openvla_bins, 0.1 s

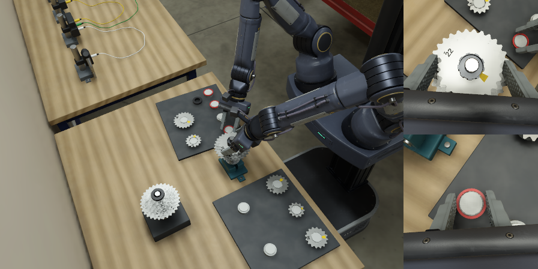R 104 -23 1396, -20 90 39, -86 -35 36, 40. L 103 25 1207, -42 28 86, 53 -69 49, 90. Base. Camera 1123, -8 -62 -78

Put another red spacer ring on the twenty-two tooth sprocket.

128 128 128 128 128 128 72 127 128 128 128 128 128 243 128 128 128
